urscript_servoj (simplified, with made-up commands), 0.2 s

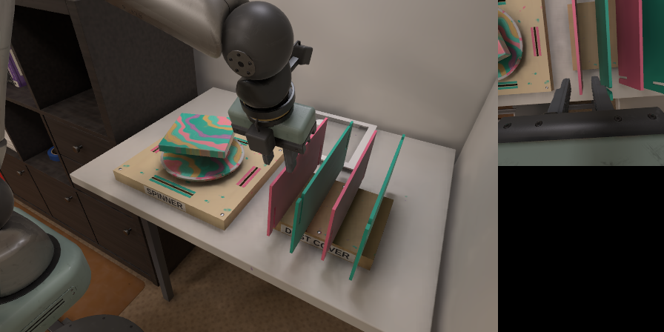R joints 10 21 -65 101 44 69 -89, 335 -406 197, 37 0 -93, 0 -100 0, 30. Torso joints 352. Base. Camera -55 -578 507, 69 40 -61, 51 -86 0
servoj([0.1825, 0.3685, -1.1345, 1.7688, 0.7612, 1.2018, -1.5576])
rq_move(186)
set_torso([0.352])
set_base([0.000, 0.000, 0.0000])

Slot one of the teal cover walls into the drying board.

servoj([0.1797, 0.3663, -1.1357, 1.7705, 0.7596, 1.2001, -1.5566])
set_base([0.000, -0.043, -0.0005])
